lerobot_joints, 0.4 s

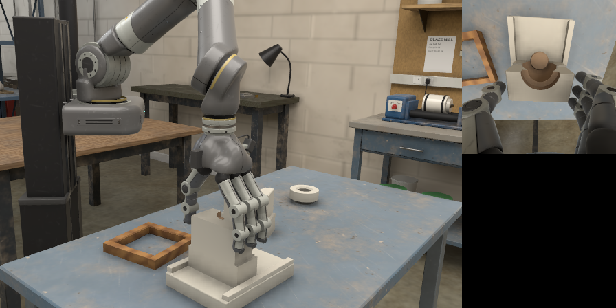R joints 33 53 -46 91 28 64 -62, 334 -541 133, 2 -1 -100, 65 -76 2, 134, tips 0 -79 176, 30 79 178, 0 78 178, -30 76 178. Torso joints 893. Base. Camera 242 -1331 459, 14 96 -23, 99 -13 3
{"j1.pos": 32.5, "j2.pos": 52.7, "j3.pos": -45.6, "j4.pos": 91.2, "j5.pos": 27.5, "j6.pos": 64.3, "j7.pos": -61.6, "grip.pos": 88, "thumb_x.pos": 0.0, "thumb_y.pos": -78.7, "thumb_z.pos": 176.0, "index_x.pos": 30.3, "index_y.pos": 78.8, "index_z.pos": 178.3, "middle_x.pos": 0.0, "middle_y.pos": 78.3, "middle_z.pos": 178.0, "ring_x.pos": -30.3, "ring_y.pos": 75.7, "ring_z.pos": 178.5, "t1.pos": 892.7, "forward.pos": 0.0, "left.pos": 0.0, "turn_left.pos": 0.0}

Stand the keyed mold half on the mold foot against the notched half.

{"j1.pos": 28.3, "j2.pos": 47.2, "j3.pos": -48.0, "j4.pos": 93.9, "j5.pos": 22.5, "j6.pos": 67.4, "j7.pos": -59.7, "grip.pos": 88, "thumb_x.pos": 0.0, "thumb_y.pos": -79.2, "thumb_z.pos": 175.9, "index_x.pos": 30.3, "index_y.pos": 76.7, "index_z.pos": 178.4, "middle_x.pos": 0.0, "middle_y.pos": 77.0, "middle_z.pos": 178.0, "ring_x.pos": -30.3, "ring_y.pos": 76.6, "ring_z.pos": 178.3, "t1.pos": 892.8, "forward.pos": 0.1, "left.pos": 0.0, "turn_left.pos": 0.0}
